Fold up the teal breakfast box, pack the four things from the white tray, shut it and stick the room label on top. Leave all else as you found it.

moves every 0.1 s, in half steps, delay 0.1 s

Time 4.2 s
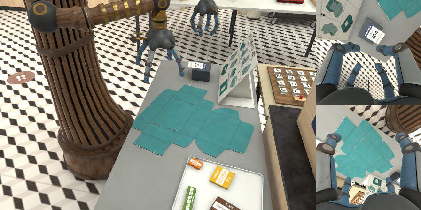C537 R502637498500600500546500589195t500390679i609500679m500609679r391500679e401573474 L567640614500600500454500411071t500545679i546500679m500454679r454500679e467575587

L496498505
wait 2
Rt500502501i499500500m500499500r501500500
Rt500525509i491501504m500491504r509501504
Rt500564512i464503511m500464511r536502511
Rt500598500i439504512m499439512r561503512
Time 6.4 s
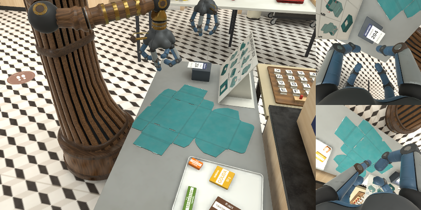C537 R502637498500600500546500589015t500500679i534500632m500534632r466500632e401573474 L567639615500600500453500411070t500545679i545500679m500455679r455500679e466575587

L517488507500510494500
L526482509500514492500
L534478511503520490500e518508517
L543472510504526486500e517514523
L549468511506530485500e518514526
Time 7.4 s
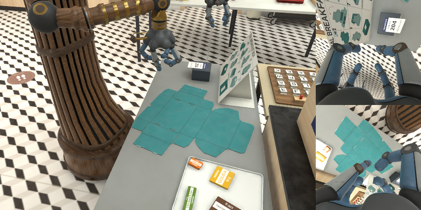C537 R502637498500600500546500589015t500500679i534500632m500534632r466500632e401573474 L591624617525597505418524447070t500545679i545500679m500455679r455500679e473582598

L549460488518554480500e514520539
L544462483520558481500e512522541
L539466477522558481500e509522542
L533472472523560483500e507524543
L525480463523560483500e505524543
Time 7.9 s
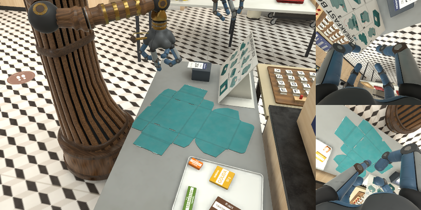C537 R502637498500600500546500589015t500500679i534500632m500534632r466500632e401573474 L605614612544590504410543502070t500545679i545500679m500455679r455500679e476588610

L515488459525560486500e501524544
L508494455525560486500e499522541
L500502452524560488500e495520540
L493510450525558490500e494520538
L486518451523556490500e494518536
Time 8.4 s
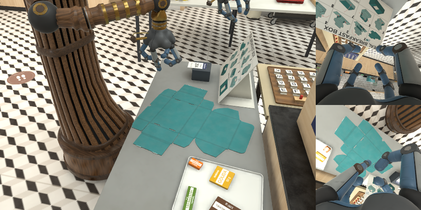C537 R502637498500600500546500589015t500500679i534500632m500534632r466500632e401573474 L608612598554584498434544560070t500545679i545500679m500455679r455500679e475594621

L480522451523552492500e493518533
L476524452521550493500e492516531
L473528453518546495500e493514527
L472528457516542496500e494512523
L471528463513538497500e492510521
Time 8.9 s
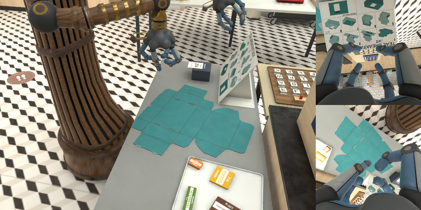C537 R502637498500600500546500589015t500500679i534500632m500534632r466500632e401573474 L602619584557582489474531591070t500545679i545500679m500455679r455500679e472599630

L471526469511532497500e493508517
L474524474511528499500e494506513
L477518479509522498500e497504510
L481514485504516499500e498502508
L486508490502512501500
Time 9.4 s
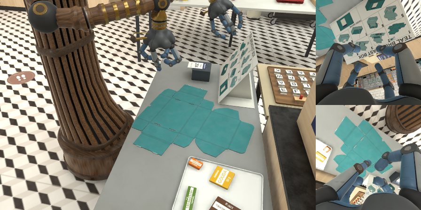C537 R502637498500600500546500589015t500500679i534500632m500534632r466500632e401573474 L595626575555582483500520598070t500545679i545500679m500455679r455500679e469602634

L495502496
L498500501
L499498504500500500500
hold
L499498502
hold
R501496502
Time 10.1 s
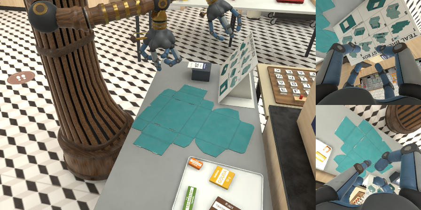C537 R502637498500600500546500589015t500500679i534500632m500534632r466500632e401573474 L594627574554582482504519598070t500545679i545500679m500455679r455500679e469602634

R505494504501500498500
R511490507501502496500
R516488511e516504511
R521484514499502496500e521508514
R526480518500504494500e521506514
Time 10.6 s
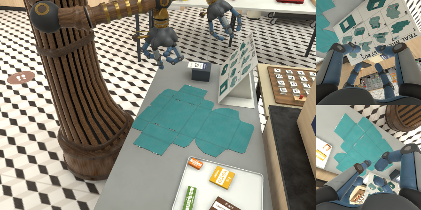C537 R506634500503600501548498588015t500500679i534500632m500534632r466500632e403574475 L594627574554582482504519598070t500545679i545500679m500455679r455500679e469602634

R531478517502504492500e522506516
R536476520503504490500e526508519
R538472521503506490500e527510522
R539468523503506490500e529510522
R541468524505506491500e530510527
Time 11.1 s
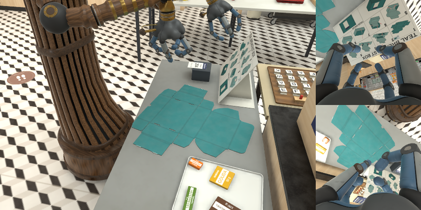C537 R517627505511599503552492585015t500500679i534500632m500534632r466500632e409576480 L594627574554582482504519598070t500545679i545500679m500455679r455500679e469602634

R543468526505508489500e531512531
R543466526505510489500e529512531
R542466528505510489500e530514535
R542468530507510489500e529516537
R540468527509512488500e529516539
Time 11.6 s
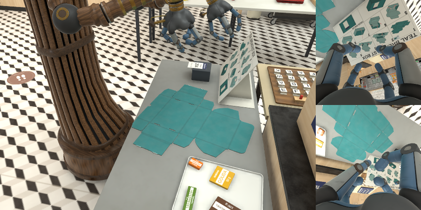C537 R530618512520598508558482580015t500500679i534500632m500534632r466500632e417580490 L594627574554582482504519598070t500545679i545500679m500455679r455500679e469602634

R536470526509514490500e526518542
R532474525509514490500e527518547
R530478527510514492500e524518548
R527482524510516492500e522518548
R523488523510516494500e520518549
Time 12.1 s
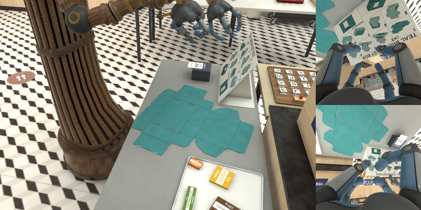C537 R540612519528595515566470568015t500500679i534500632m500534632r466500632e423585502 L594627574554582482504519598070t500545679i545500679m500455679r455500679e469602634

R517494521511518497500e517520552
R511500520513518497500e513520551
R507508519513518499500e509520552
R502514515512520501500e507518552
R498520514512520501500e504520553
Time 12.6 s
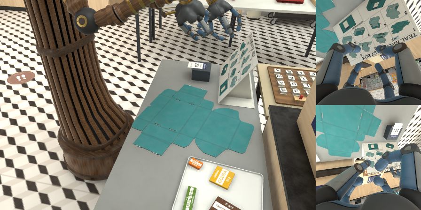C537 R544613524532592521577462551015t500500679i534500632m500534632r466500632e426591517 L594627574554582482504519598070t500545679i545500679m500455679r455500679e469602634

R494524513512520503500e500520552
R492524514510520503500e498518551
R491522512508520502500e495518550
R489522509506522502500e491518547
R488520507504524499500e488518544
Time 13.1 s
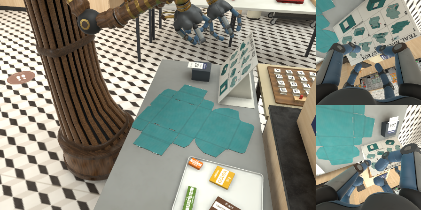C537 R542620527534591524586460531015t500500679i534500632m500534632r466500632e424597531 L594627574554582482504519598070t500545679i545500679m500455679r455500679e469602634

R487518503502522499500e484516543
R486516498501522498500e485516541
R485514496499524498500e481514538
R482514491497524497500e480514536
R479514486497524497500e478514534
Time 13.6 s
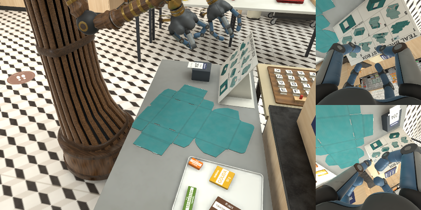C537 R539624526541590516590458511015t500500679i534500632m500534632r466500632e418602543 L594627574554582482504519598070t500545679i545500679m500455679r455500679e469601634

R476514483496524499500e478514529
R473514478494522498500e476512527
R471514476494522498500e477510525
R468514473494522498500e476510520
R467512470494520500500e477510517
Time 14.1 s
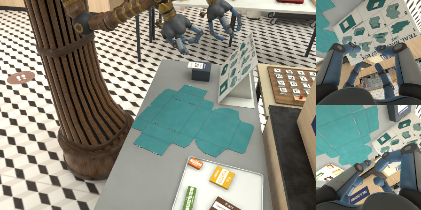C537 R532629519544590503590456493015t500500679i534500632m500534632r466500632e410606550 L594627574554582482504519598070t500545679i545500679m500455679r455500679e469601634

R465512468494520500500e479508515
R467512468494518500500e477508515
R467510468492518500500e480508511
R467508468492518500500e481506509
R467506468494516500500e481504507
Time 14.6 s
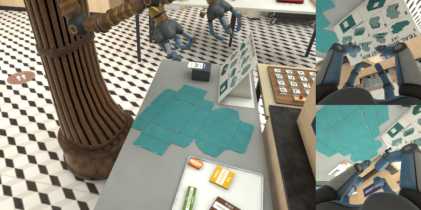C537 R523632509544589490587455480015t500500679i534500632m500534632r466500632e403609554 L594627574554582482504519598070t500545679i545500679m500455679r455500679e469602634

R469502469494514500500e484504506
R470502471492512500500e486504505
R474502474492510500500e488504505
R477500477494510500500e491502504
R479500480496510499500e491502502
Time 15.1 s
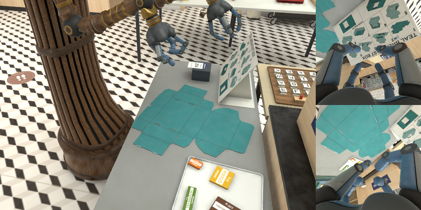C537 R515633501542588480584454473015t500500679i534500632m500534632r466500632e397610555 L594627574554582482504519598070t500545679i545500679m500455679r455500679e469601634

R481498480496508499500e494502500
R483498485496506501500e498502501
R487498488496504501500e499500502
R492500492498504499500
R495500496
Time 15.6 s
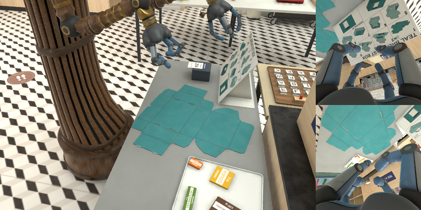C537 R512633497541588475582452469015t500500679i534500632m500534632r466500632e395611555 L594627574554582482504519598070t500545679i545500679m500455679r455500679e469601634

R496498499
hold
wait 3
R496498501
hold
R495498503
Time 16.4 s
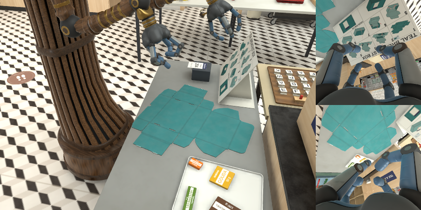C537 R511633496541588475582453469015t500500679i534500632m500534632r466500632e395611554 L594627574554582482504519598070t500545679i545500679m500455679r455500679e469602634

hold
hold
hold
B500499501
B499493503
R498498499 B498483507
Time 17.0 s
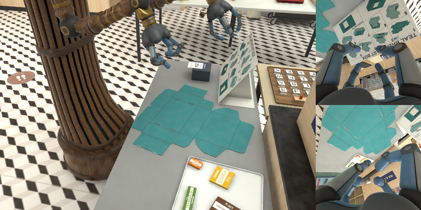C537 R511633497541588475583453469015t500500679i534500632m500534632r466500632e394611554 L594627575554582482503520598070t500545679i545500679m500455679r455500679e468601633

B498473512
B497465515
B496457518
B496450521
B496445524
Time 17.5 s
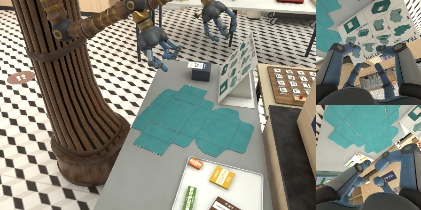C537 R507632487543588477584453474015t500500679i534500632m500534632r466500632e387611537 L585627570555582485497520598070t500545679i545500679m500455679r455500679e456601621

B496441526
B496439527
B496438527
B495438527
B495440526
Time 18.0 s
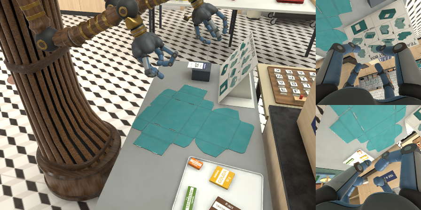C537 R503633471545588482586453483015t500500679i534500632m500534632r466500632e378611508 L572627562556582491487519597070t500545679i545500679m500455679r455500679e438601599

B496444524
B496450522
B496456520
R500498506498500499500 B497464516
B498473512
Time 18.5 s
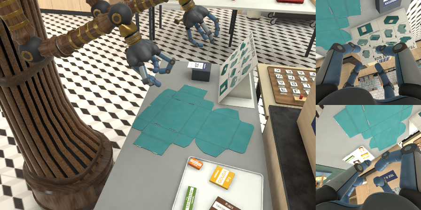C537 R501633458546588486587452490015t500500679i534500632m500534632r466500632e373611486 L562627554557582496479519596070t500545679i545500679m500455679r455500679e426601581

B499482508
R498498506 B499491504
hold
hold
hold
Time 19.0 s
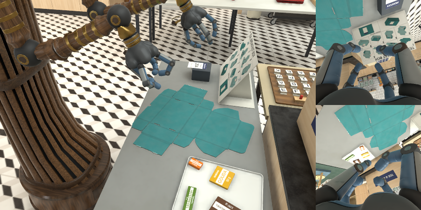C537 R501633457546587486587452492015t500500679i534500632m500534632r466500632e372611481 L561627553557582496478519596070t500545679i545500679m500455679r455500679e424602578

L496498499
hold
hold
hold
hold
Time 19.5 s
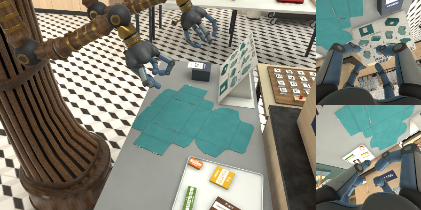C537 R501633456546587486587452492015t500500679i534500632m500534632r466500632e372611481 L560627553557582496478519596070t500545679i545500679m500455679r455500679e423602578

hold
R498500501 L498500501
R498508499e505508504 L498508499e504506499
R498520499e507522504 L498520499e504520499
R498534499e506534502 L498534499e504534499
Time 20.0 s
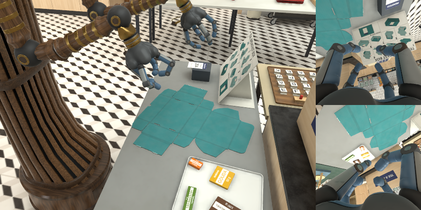C537 R501635456546587486588452492015t500500679i534500632m500534632r466500632e372613481 L560630553557582496478519596070t500545679i545500679m500455679r455500679e423604578

R498546499e502540501 L498544501e502538499
R498548501e502540501 L498548501e502540499
R498544501e502540501 L498544499e502540499
R498540499e506540502 L496538499e504538499
R498538499e505540504 L496536499e504538499
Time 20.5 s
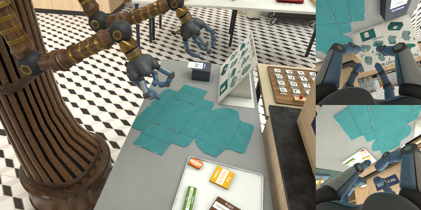C537 R501648456546587486588452492015t500500679i534500632m500534632r466500632e372625481 L560642553557582496478519596070t500545679i545500679m500455679r455500679e423615578

R498536499e505540504 L498536501e504538499
R498538501e505540504 L499540502e504538499
R498538501e505540504 L498538499e506538500
R498538499e505540504 L498538499e504538499
R498538499e506538502 L498536501e505538497
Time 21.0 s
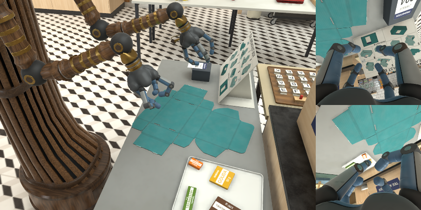C537 R501659456546587486587452492015t500500679i534500632m500534632r466500632e372636481 L560654553557582496478519596070t500545679i545500679m500455679r455500679e423627578

R498538501e506538502 L498536499e505538497
R498530499e509538505 L498530499e507536498
R498516499e511530507 L498518499e509528498
hold
hold
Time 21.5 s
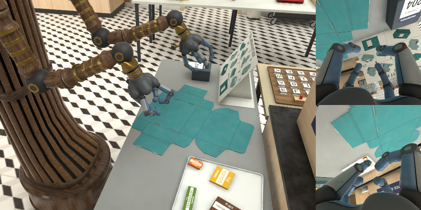C537 R501666456547587486587452492015t500500679i534500632m500534632r466500632e373645482 L560660553557582496478519596070t500545679i545500679m500455679r455500679e424635578

hold
hold
hold
R512530493 L512528493
R527560485 L526558486
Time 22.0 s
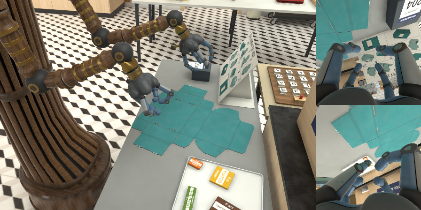C537 R502668456546587486588452492015t500500679i534500632m500534632r466500632e373644482 L561663552557582496478519596070t500545679i545500679m500455679r455500679e424635577

R537578479 L536578481
R540586476 L541586478
R540590476 L541588478
R537590477 L537588479
R532582482 L532582482
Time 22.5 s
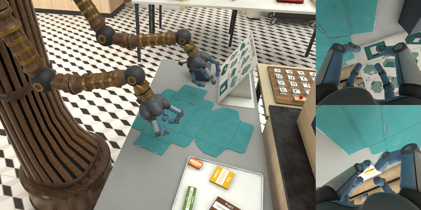C537 R513693450546588486588453492015t500500679i534500632m500534632r466500632e379643483 L573687547556583497478519596070t500545679i545500679m500455679r455500679e432630575

R525574484 L525572484
R517556490 L515554490
R505538495 L505538495
R499518498 L498520499
R498506499 L496504499
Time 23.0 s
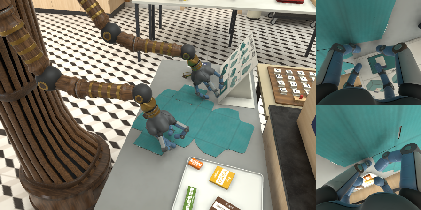C537 R517706447546587486588452492012t500503677i534500632m500534632r466500632e383641483 L578700544556582496478519596070t500545679i542499678m500455679r455500679e437626573

Li506501502
Rt500496502 Li509502503
R498502501t500495502 L496502499i511502504
R494502513t500494503 L485502496i513503504
R491502525 L471504494i515502504
R484502522500498500500t500493504 L461506500501498504500i517502504
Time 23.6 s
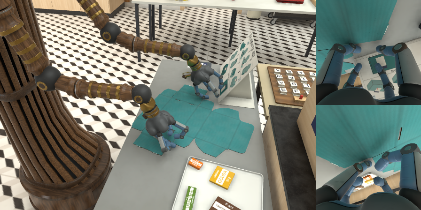C537 R517706449547587486587452492012t500503677i534500632m500534632r466500632e382642483 L576700544557582496478520596070t500545679i543501679m500455679r455500679e435628574

R478502513500494500500 L453508506501494511500i518501503
R472502505502492501500t500492504 L447510513502492517500
R468504502501490502500t500492504 L440514517501492521500i516502502
R465504501499488502500 L428514520502490517500i516504502
R460504502500486500500t500491505 L417512523501488511500i515505502
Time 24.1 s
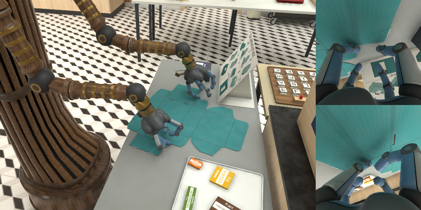C537 R511706451547587489588452498012t500502677i534500632m500534632r466500632e374644480 L563700546546589499469517594070t500545679i546499679m500455679r455500679e428632575

R456504501500486500500 L410510525500486506500i514505503
R454504502499486502500 L406510524501486502500i513504503
R456504503501486502500t500490505 L409510523502486501500i509502503
R460504504502486501500 L413510522502486501500i506501503
R464506503500488500500t500490505 L420510520502488501500i504499503
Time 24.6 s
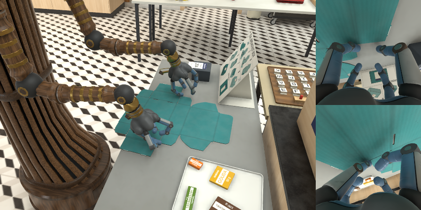C537 R500706452549587495587452509013t500501678i534500632m500534632r466500632e362646474 L539701553542591504457516589070t500545679i546501678m500455679r455500679e407642581

R466506503499488502500t500489506 L427508517504490501500i503498503
R470504504501490502500 L440508515504492501500i505499503
R476504504499494502500 L454506510502494501500i508501503
R485506502499496502500t500488506 L471504507502496501500i512504503
R494500500t500490504 L489498503i516508503
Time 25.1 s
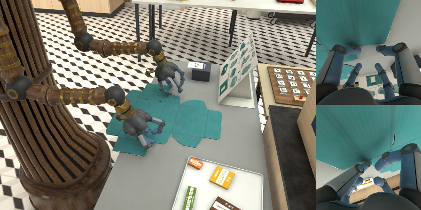C537 R493706453549587499586452516013t500502678i534500632m500534632r466500632e355646471 L523701557541591508450515585070t500545679i541497679m500455679r455500679e396645586

R500484494t500491504 L503484505i515510502
R508466488 L503466505i514510501
R522438479t500496502 L474448495i507506499
R532422475t500504498 L443440487i495496498
R519446482t500507497 L455462490i490493499
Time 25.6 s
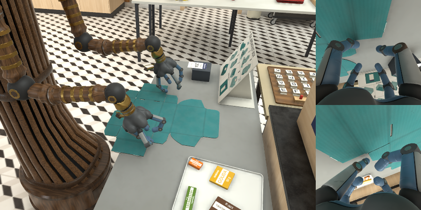C537 R496696449549587500586452517022t500492682i534500632m500534632r466500632e362646474 L520693556541591509450514585070t500545679i556508680m500455679r455500679e392645587

R506480493t500507497 L484488498i490493499
hold
L500500500
hold
hold
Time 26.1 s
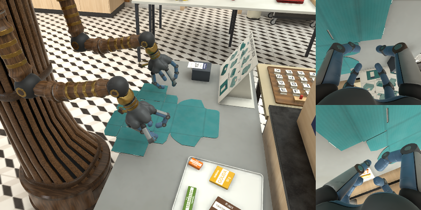C537 R498692448548588500586452517015t500500679i534500632m500534632r466500632e364646475 L516690555541591509450514585070t500545679i546501679m500455679r455500679e392645587

hold
L498498499
hold
hold
L498498499
R498498501
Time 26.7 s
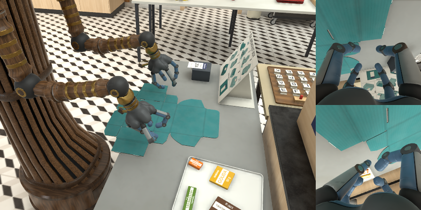C537 R498692448548587500586452517015t500500679i534500632m500534632r466500632e364646475 L516690555541591509450514585070t500545679i546501679m500455679r455500679e392645587

B496500500
B483499499
B467498499
B457497499
L489492501499500498500 B455497499
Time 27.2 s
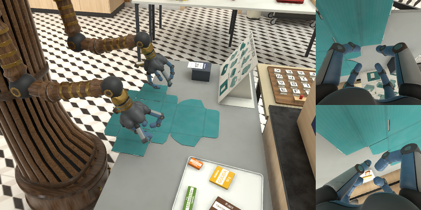C537 R486692449548588499586452516015t500500679i534500632m500534632r466500632e351646476 L504690557541591509450514585070t500545679i546501679m500455679r455500679e379645589

B462497499
L506504500 B477498499
hold
hold
hold
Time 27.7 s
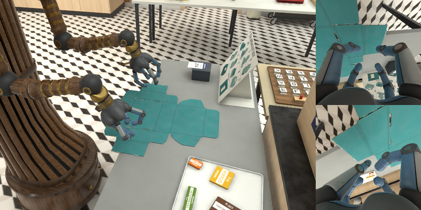C537 R474692450549587499586452516015t500500679i534500632m500534632r466500632e341646478 L493690558541591509450515585070t500545679i546501679m500455679r455500679e369645590

hold
hold
hold
hold
hold
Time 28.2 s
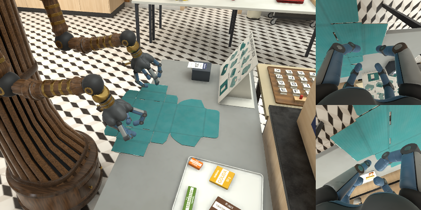C537 R474691451549587499586452516015t500500679i534500632m500534632r466500632e340646478 L492689558542591509450515585070t500545679i546501679m500455679r455500679e369645590

hold
hold
Rt500486505
hold
Rt500485505
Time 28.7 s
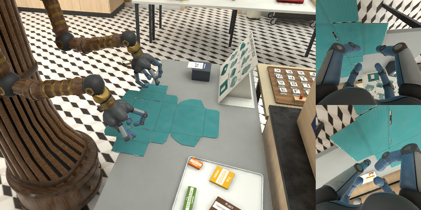C537 R474691450548587499586452516024t500490683i534500632m500534632r466500632e341646478 L493689558541591509450515585070t500545679i546501679m500455679r455500679e369645590

Rt500484504
Rt500484503
Rt500484503
Rt500484502
Rt500484501
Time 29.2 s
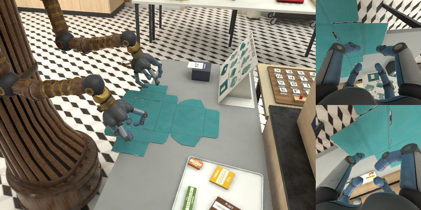C537 R475692450548587499586452516048t500467688i534500632m500534632r466500632e341646478 L493689558541591509450515585070t500545679i546501679m500455679r455500679e369645590

Rt500484501
Rt500484500
Rt500484499
Rt500484498
R504498501501498498500t500485498 L493498496
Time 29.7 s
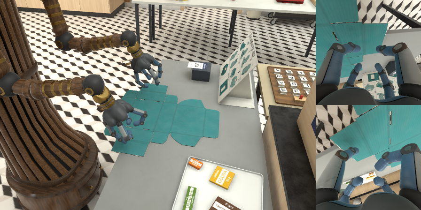C537 R474691450548587499586452516073t500442688i534500632m500534632r466500632e341646478 L493689558541591509450515585070t500545679i546501679m500455679r455500679e369645590

R532498503502486494500t500485497 L467502468495502496500
R564500503503474488500t500489497 L440504438489502495500
R588500505507466483500t500495497 L422506421487502494500
R598500504507460481500t500502498 L418508413485502494500
R602502505508456479500t500505498 L416514411485502494500
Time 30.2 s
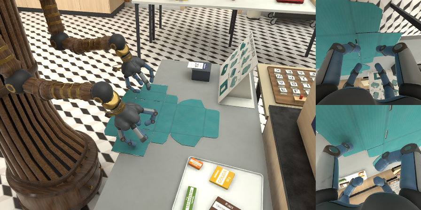C537 R493692452556581517574442535086t500428683i534500632m500534632r466500632e358642481 L477691541545589500452525584070t500545679i545501679m500455679r455500679e357647594

R600504504508456477500t500507498 L419520416485504494500
R590504506510458478500t500507498 L431532432487504494500
R577504506510458480500t500507497 L448544449491502495500
R561504506509464484500t500507497 L467550468494502498500
R544504506508472488500t500506497 L485548488
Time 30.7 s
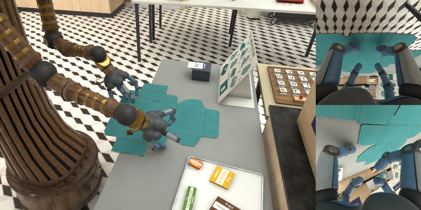C537 R517694454557568547543427553075t500439680i534500632m500534632r466500632e388629473 L461701523549587491455534582070t500545679i545501679m500455679r455500679e349646599

R529502516506482491500 L494532498i499499500
R523498531 L496512501498500499500
R525496546 L498500501
R531496560 Lt500501499
R535498563e529478522 L499484502
